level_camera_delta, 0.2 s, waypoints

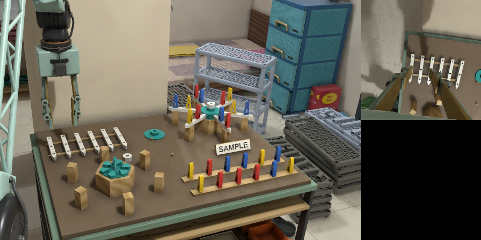R -350 647 1257, 0 100 -2, 92 0 38, 61. Base. Camera 1538, 2 45 89, 100 -5 0

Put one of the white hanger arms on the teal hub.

R504531502502499501469 B500501500
